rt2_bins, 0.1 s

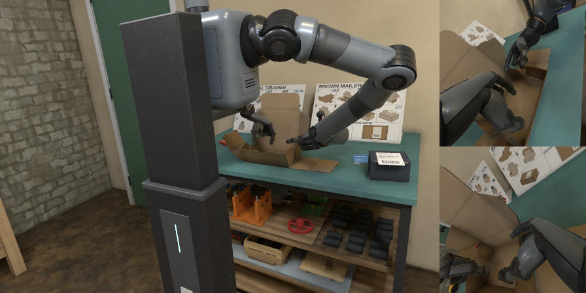R 486 -105 90, -6 97 -25, 93 -4 -37, 50, tips 17 2 123, 28 92 125, 6 43 75, -13 40 66. L 428 9 103, -3 4 -100, -76 65 5, 34, tips 17 -12 124, 27 -81 125, 6 -44 75, -13 -41 66. Base. Camera -665 -506 482, 79 53 -30, 53 -84 -10

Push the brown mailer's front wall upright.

0 128 128 128 128 128 128 124 128 128 128 128 128 128 128 128 128 128 128 128 120 122 122 130 130 132 164 128 128 128 128 128 128 128 128 128 128 128 128 128 128 128
